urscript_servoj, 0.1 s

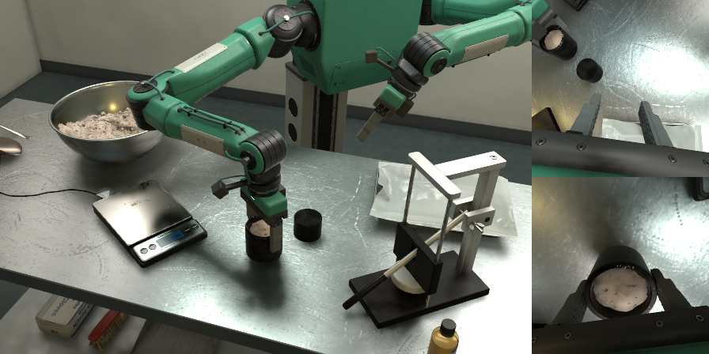R joints 48 74 -44 100 80 -97 -74, 526 -521 961, 0 0 -100, -100 -9 0, 79. L joints 102 0 -92 87 -63 60 -59, 472 -242 1106, -18 -50 -85, -65 71 -27, 50. Torso joints 643. Camera 1347 -920 1758, -73 36 -58, 45 89 -1
servoj([0.8454, 1.2929, -0.7746, 1.7420, 1.4043, -1.6876, -1.2971]) # right
rq_move(73) # right
servoj([1.7866, 0.0061, -1.6041, 1.5144, -1.1045, 1.0469, -1.0358]) # left
rq_move(138) # left
set_torso([0.643])

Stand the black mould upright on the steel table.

servoj([0.8430, 1.2915, -0.7755, 1.7389, 1.4022, -1.6845, -1.2990]) # right
rq_move(96) # right
